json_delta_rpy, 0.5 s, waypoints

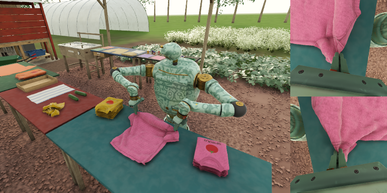R 393 -173 78, 5 14 -99, 98 16 8, 3. L 394 180 78, 6 -23 -97, -98 15 -10, 2. Base. Camera 1175 501 786, -71 -52 -48, -59 81 -2

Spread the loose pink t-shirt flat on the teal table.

{"right": {"position": {"x": -24.4, "y": -0.2, "z": -16.0}, "rotation": {"roll": 0.0, "pitch": -1.2, "yaw": 0.9}, "grip": 0.04}, "left": {"position": {"x": -23.6, "y": 0.5, "z": -17.1}, "rotation": {"roll": 0.3, "pitch": -1.2, "yaw": -0.9}, "grip": 0.00}, "base": {"forward": 0.0, "left": 0.2, "turn_left": 0.0}}
